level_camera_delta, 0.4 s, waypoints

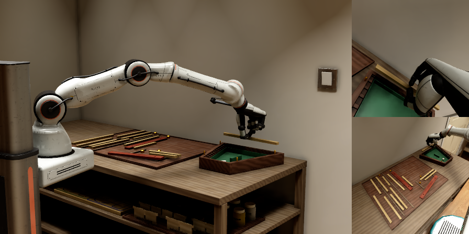R 330 499 2221, 11 99 13, 65 -17 74, 0, tips 24 51 154, 26 80 157, 9 65 89, -14 60 79, -31 60 72. Base. Camera 1414, 0 18 98, 100 0 0

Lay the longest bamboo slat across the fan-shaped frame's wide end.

R501502498500500500499t501505499i500496498m500500500r500500500l501499501
